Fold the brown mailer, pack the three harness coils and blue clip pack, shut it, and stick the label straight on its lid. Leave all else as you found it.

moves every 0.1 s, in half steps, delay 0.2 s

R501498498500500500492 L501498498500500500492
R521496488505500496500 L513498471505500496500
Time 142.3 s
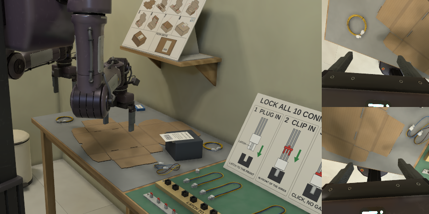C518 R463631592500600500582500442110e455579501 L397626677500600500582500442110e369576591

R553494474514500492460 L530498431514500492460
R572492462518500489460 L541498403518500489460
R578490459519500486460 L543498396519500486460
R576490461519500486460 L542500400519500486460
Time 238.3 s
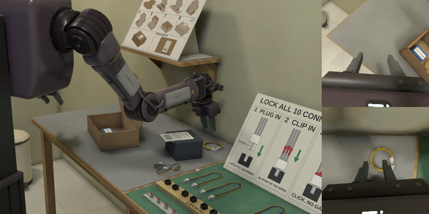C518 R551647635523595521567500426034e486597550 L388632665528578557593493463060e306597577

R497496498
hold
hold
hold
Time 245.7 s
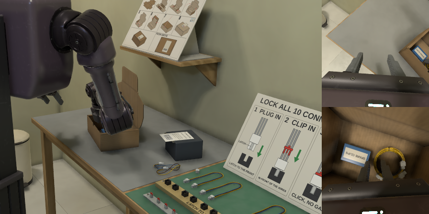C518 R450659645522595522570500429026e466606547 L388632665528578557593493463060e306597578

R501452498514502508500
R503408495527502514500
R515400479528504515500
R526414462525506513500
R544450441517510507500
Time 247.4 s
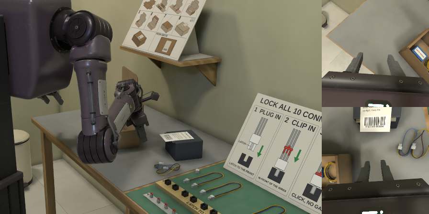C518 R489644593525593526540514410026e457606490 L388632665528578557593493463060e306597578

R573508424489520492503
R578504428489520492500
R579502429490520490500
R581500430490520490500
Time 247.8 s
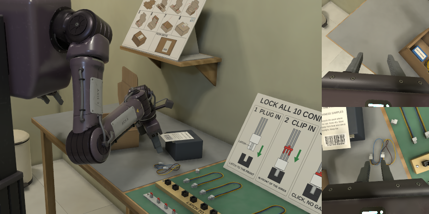C518 R505647576533594513528504404026e454603484 L388632665528578557593493463060e306597578

R583498431491518491500
R581498430491520491500
R580500431491522491500
R582500433493522493500
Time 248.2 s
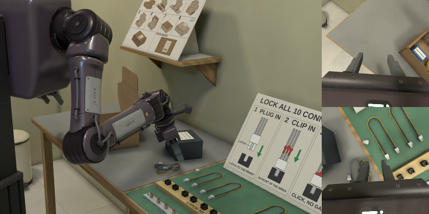C518 R523647560540592502513496401029e454603483 L388632665528578557593493463060e306597578

R582500433495524494503
R580498431496526495500
R581498430498526496500
R580500431501528498500
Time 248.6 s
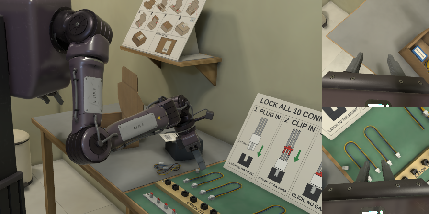C518 R539647547543590491497491400029e456603485 L388632665528578557593493463060e306597578

R580500431503530500504
R580498431504530498500
R580498431506530499500
R580498431508532503500
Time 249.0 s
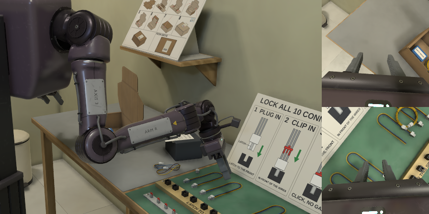C518 R559648530540590481473492404033e462607493 L388632665528578557593493463060e306597578

R580498431509532504500
R580498431509530504500
R581498430511530505500
R583496431513530509500
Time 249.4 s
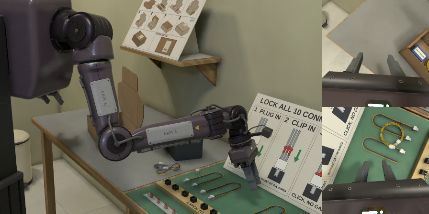C518 R577648515533592478451497413033e476606502 L388632665528578557593493463060e306597578

R576496436514526512500
R545496461509516509500
hold
hold
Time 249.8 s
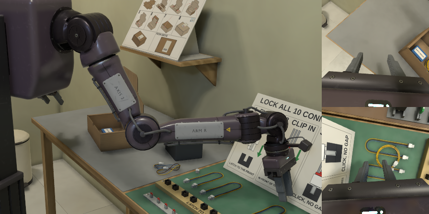C518 R595648501521596482434500425033e494598507 L388632665528578557593494463060e306597578

R497494500
hold
R498502499500500500497
R489522502500494500500e490506493
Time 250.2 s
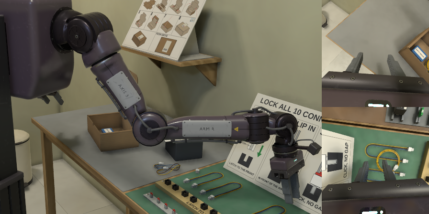C518 R595648500520596482433500425033e494598507 L388632665528578557593493463060e306597578

R479542505501486498500e480512491
R482552505501484498500
R489550502500486500496
R493540500500490500500
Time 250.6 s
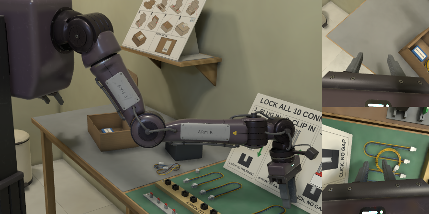C518 R593655501522596483438500421030e491600505 L388632665528578557593494463060e306597578

R497526500
hold
R498500499
hold
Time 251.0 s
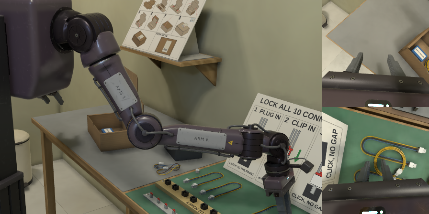C518 R592663501522596484443500418026e490600505 L388632665528578557593494463060e306597578

R497498500500500500474
hold
hold
hold
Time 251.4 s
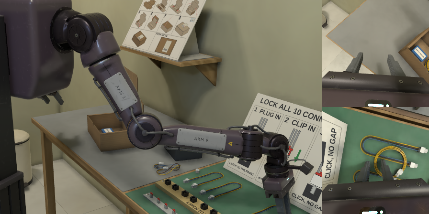C518 R592663501523596484443500418021e490600505 L388632665528578557593494463060e306597578

hold
hold
R498494499
R498486499
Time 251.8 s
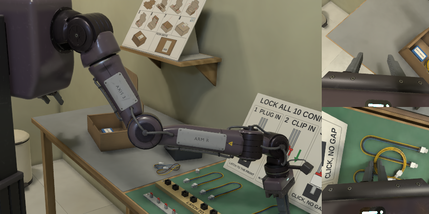C518 R592663501523596484443500418009e490600505 L388632665528578557593494463060e306597578

R498472499
R496448499
R496432499
R498452499
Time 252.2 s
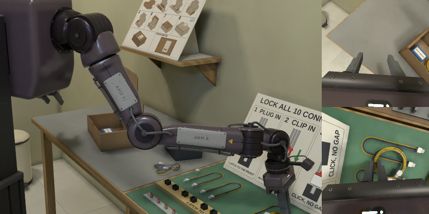C518 R592657501523596484443500418009e489600505 L388632665528578557593494463060e306597578

R498482499
hold
hold
hold
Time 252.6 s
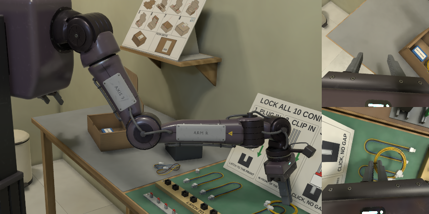C518 R592651501523596484443500418009e490600506 L388632665528578557593494463060e306597578

hold
R496498499
R494498501
hold
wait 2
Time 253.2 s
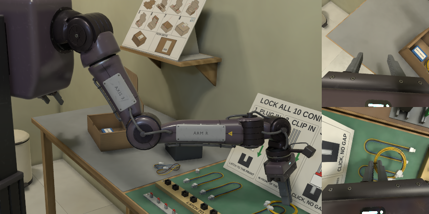C518 R592651502523596484443500418009e489600506 L388632665528578557593494463060e306597578

R462476522
R428456547
R413460558500498500500
R412470563500492500500
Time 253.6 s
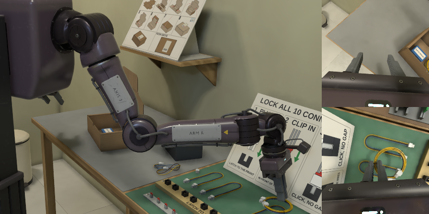C518 R584646507523596484443500418009e482605508 L388632665528578557593494463060e306597578

R412482566500484500500
R415490570501478498500
R415494570501474498500
R415494570501472498500
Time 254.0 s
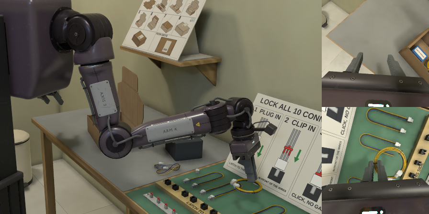C518 R565642521526596487452501412009e466611512 L388632665528578557593494463060e306597578

R415492570500474497500
R413492571500474497500e434500493
R415494570501472498500
R415496570501472498500
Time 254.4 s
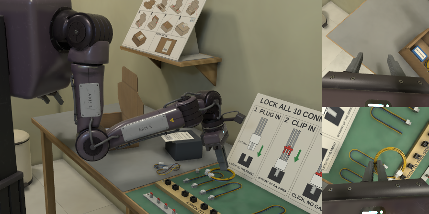C518 R546640537530595492471501404009e450612511 L388632665528578557593494463060e306597578

R415496570501472498500
R415494570501474498500
R415494570501474498500
R417494569501472498500
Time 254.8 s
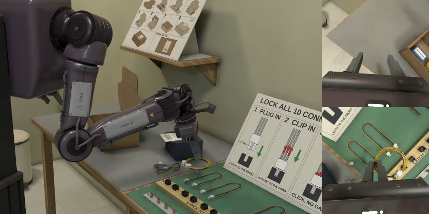C518 R528639552533594499491502400009e440609503 L388632665528578557593493463060e306597578

R416492571501472498500
R416492571501474498500e533492467
R415494570501474498500e541496480
R415494570501472498500
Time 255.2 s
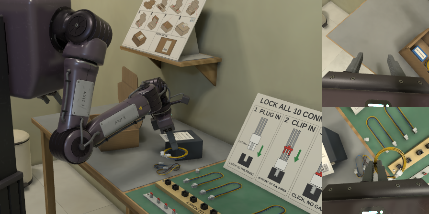C518 R509637568535594506511502401009e445606492 L388632665528578557593493463060e306597578

R415492570501472498500
R415492570501472498500
R418494572501472498500
R423496575501474498500
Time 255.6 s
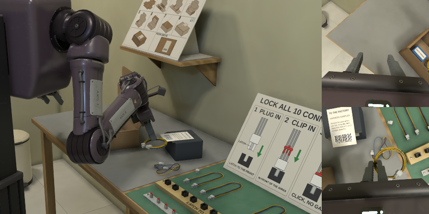C518 R490636584535593514532502405009e458607492 L388632665528578557593493463060e306597578

R425496579501474498500e525518572
R428498582501472498500e514518581
R431498584501472498500
R435498586501474498500
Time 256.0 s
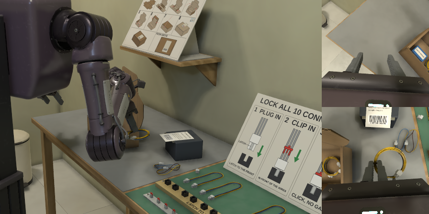C518 R474635601533592521550501414009e465610507 L388632665528578556593493463060e306597578

R440500590501474498500
R446504591501474498500
R450506592501480498500
R452508593500488500500
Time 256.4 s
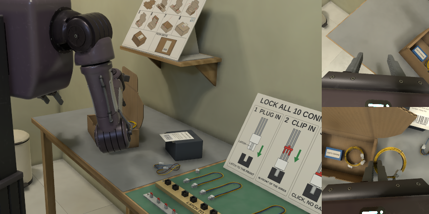C518 R460636622530591527566500425009e467611527 L388632665528578557593493463060e306597578

R455508595
R461512590
R477534554498500506500
R494558515492500511500
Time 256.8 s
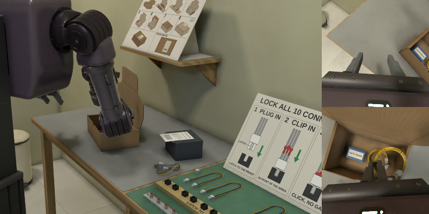C518 R450638643529592528570499429009e466606548 L388632665528578556593493463060e306597578

R502570497488500514500
R502566494488500514500
R501548498494500508500
R501528498499500502517
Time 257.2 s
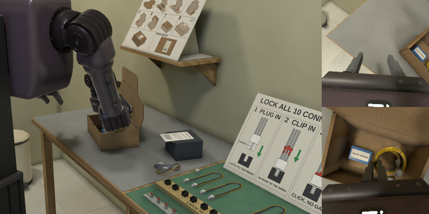C518 R449652645521596520570500429009e464605550 L388632665528578557593493463060e306597577

R502510497500500500500
R502500497
hold
hold
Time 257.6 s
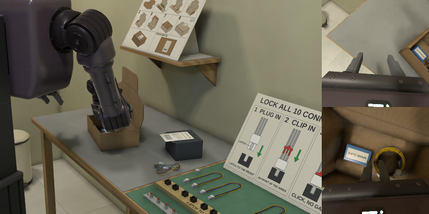C518 R449656645520596519570500429026e465605550 L388632665528578557593493463060e306597577

hold
hold
hold
R502500497
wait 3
R502494497e503492507 L500496497
R502486497e503482507 L500486497e500486503
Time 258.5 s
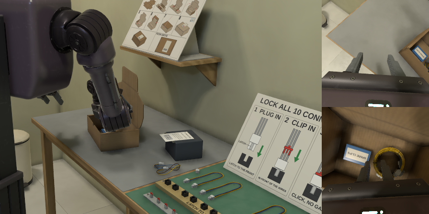C518 R449656645520596519570500429026e465605550 L388632665528578557593493463060e306597577

R501472498e502470504 L501472498e502474504
R500460497e499462502 L501458498e505466503
R500450497e496458502 L501448496e509466501
R501448496e496458502 L501446496e510466502
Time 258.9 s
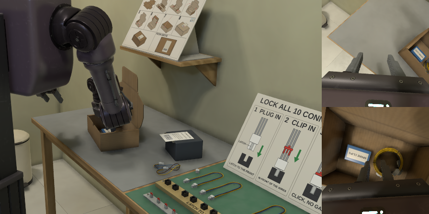C518 R450652645520596519570500429026e465599551 L388627665528578557593493463060e306592578

R501454496e499458504 L501454498e506464502
R501456498e499458504 L501458498e505464503
R501458498e499458504 L501458496e503462502
R500460497e500458503 L501460496e500460503
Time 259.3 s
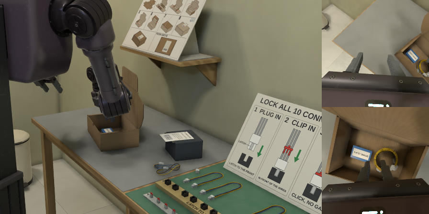C518 R450641645520596519570500429026e464590551 L388617665528578557593493463060e307584577

R501460498e500458503 L500460497e502462504
R502458497e500460503 L500460497e503462502
R501462496e500458503 L502460497e500460503
R500462497e502458504 L502462497e500460503
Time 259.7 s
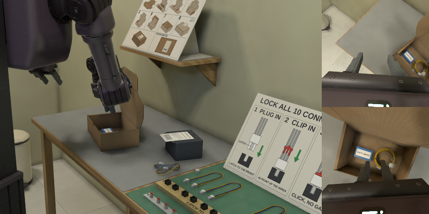C518 R450632645520596519570500429026e464581551 L388608665528578557593493463060e307575577

R501466498e502458504 L500466497e498458503
R501476498e505464503 L500476497e493460503
Re505480503
hold
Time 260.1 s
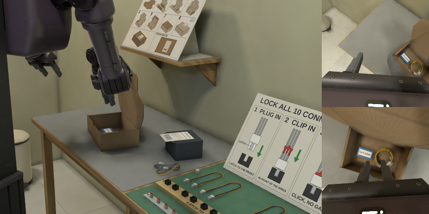C518 R450624645520596519570500429026e465573551 L388600665528578556593493463060e306565577

hold
hold
hold
B500501499
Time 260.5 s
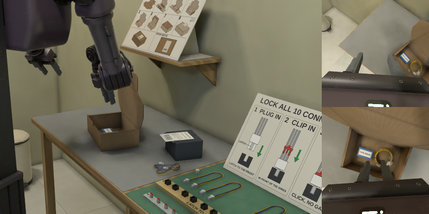C518 R450624645520596519570500429026e465572551 L388600665528578556593493463060e306565577

B499505496
B498511489
B497519481
B495526474
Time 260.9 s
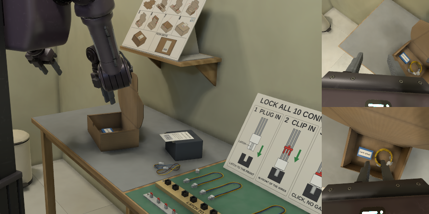C518 R450624645520596519569500428026e463572550 L388600665529578556592494462060e304565579

B494532468
B494538462
B493544457
B492549452
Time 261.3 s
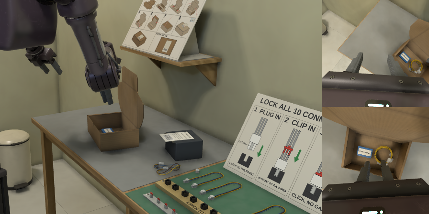C518 R447624643522596517562500421026e452572548 L388599670534578553588494453060e296565592

B492552448
B492555445
B492558443
B492559441
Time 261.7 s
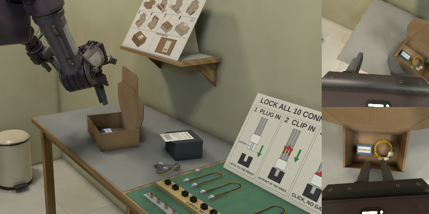C518 R442624641524596513549500413026e432572546 L388600677542578547580493440060e286565615

B492559441
B492558442
R501498496 B492556444
B492553447
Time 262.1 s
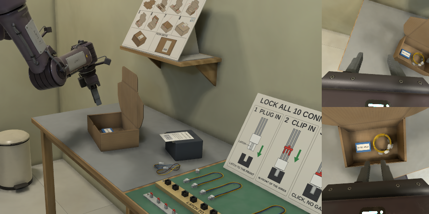C518 R437624640526596509532500405026e409572549 L390600685550578539567493426060e278565643

B492549451
B493545455
B493540460
B494535465
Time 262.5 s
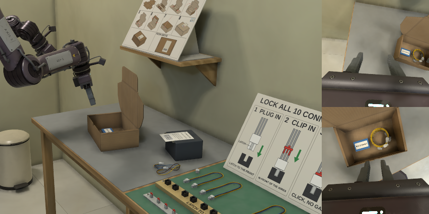C518 R432624640527596504517500401026e391572553 L393600692555578530555493417060e276565667

B495528472
B496521479
B498514486
B499506493
